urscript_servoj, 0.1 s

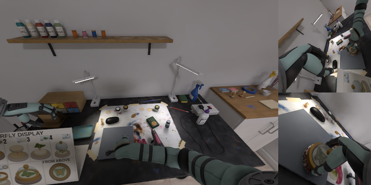R joints 33 15 -59 91 29 -105 117, 428 -36 40, 0 0 -100, 96 -29 0, 76, tips 13 -4 104, 18 85 105, 4 85 106. L joints 69 91 -61 113 141 -55 -23, 439 241 384, 7 -16 -98, -42 89 -17, 30, tips 13 -18 105, 18 -61 105, 4 -60 105. Torso joints 317. Base. Camera 107 -24 710, 76 -24 -61, -29 -96 2
servoj([0.5713, 0.2597, -1.0312, 1.5831, 0.5014, -1.8335, 2.0362]) # right
rq_move(14) # right
set_thumb([0.013, -0.004, 0.104]) # right
set_index([0.018, 0.085, 0.105]) # right
set_middle([0.004, 0.085, 0.106]) # right
servoj([1.2055, 1.5937, -1.0621, 1.9691, 2.4637, -0.9535, -0.4091]) # left
rq_move(160) # left
set_thumb([0.013, -0.018, 0.105]) # left
set_index([0.018, -0.061, 0.105]) # left
set_middle([0.004, -0.060, 0.105]) # left
set_torso([0.317])
set_base([0.000, 0.000, 0.0000])

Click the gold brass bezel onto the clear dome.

servoj([0.5770, 0.2628, -1.0383, 1.5761, 0.5047, -1.8243, 2.0408]) # right
rq_move(60) # right
set_thumb([0.014, 0.010, 0.105]) # right
set_index([0.017, 0.074, 0.107]) # right
set_middle([0.003, 0.081, 0.105]) # right
servoj([1.2056, 1.5944, -1.0616, 1.9688, 2.4651, -0.9542, -0.4097]) # left
rq_move(161) # left
set_thumb([0.013, -0.018, 0.104]) # left
set_middle([0.004, -0.060, 0.106]) # left
set_base([0.000, 0.000, 0.0001])
